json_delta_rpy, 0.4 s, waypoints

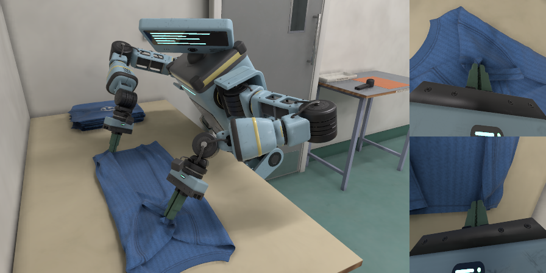R 518 15 31, 39 22 -90, 80 40 44, 2. L 432 514 46, 59 17 -79, 29 -96 1, 4. Base. Camera 607 1160 572, -36 -84 -41, -92 40 0

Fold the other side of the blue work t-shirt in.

{"right": {"position": {"x": -9.7, "y": -2.3, "z": -2.0}, "rotation": {"roll": -0.4, "pitch": -0.6, "yaw": 0.9}, "grip": 0.00}, "left": {"position": {"x": -21.3, "y": -3.9, "z": -8.0}, "rotation": {"roll": -0.9, "pitch": 2.3, "yaw": 0.0}, "grip": 0.06}, "base": {"forward": -0.2, "left": 0.0, "turn_left": 0.0}}
